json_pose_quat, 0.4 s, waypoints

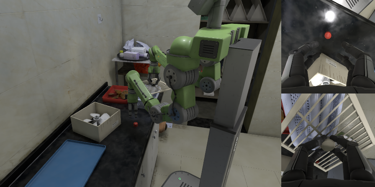R 504 -274 196, 0 0 -100, -87 -50 0, 6, tips 20 -10 145, 18 12 145, -18 8 145, -18 -10 146. L 458 59 110, 1 1 -100, -67 74 0, 59, tips 19 43 147, 18 -32 147, -18 -32 147, -18 33 147. Base. Camera -237 934 788, 53 -73 -43, -81 -58 0
{"right": {"position": [0.504, -0.274, 0.196], "rotation": [0.001, -0.865, 0.501, 0.002], "gripper": 0.006, "thumb": [0.020, -0.010, 0.145], "index": [0.018, 0.012, 0.145], "middle": [-0.018, 0.008, 0.145], "ring": [-0.018, -0.010, 0.146]}, "left": {"position": [0.458, 0.059, 0.110], "rotation": [0.006, -0.358, 0.934, 0.005], "gripper": 0.059, "thumb": [0.019, 0.043, 0.147], "index": [0.018, -0.032, 0.147], "middle": [-0.018, -0.032, 0.147], "ring": [-0.018, 0.033, 0.147]}, "base": [0.000, 0.000, 0.000]}

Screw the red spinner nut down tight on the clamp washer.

{"right": {"position": [0.506, -0.273, 0.196], "gripper": 0.000, "thumb": [0.015, 0.014, 0.131], "index": [0.023, -0.029, 0.113], "middle": [-0.013, -0.028, 0.116], "ring": [-0.012, 0.025, 0.123]}, "left": {"position": [0.457, 0.057, 0.064], "rotation": [0.008, -0.355, 0.935, 0.003], "gripper": 0.041, "thumb": [0.019, 0.034, 0.147], "index": [0.018, -0.024, 0.146], "middle": [-0.018, -0.023, 0.146], "ring": [-0.018, 0.024, 0.146]}}
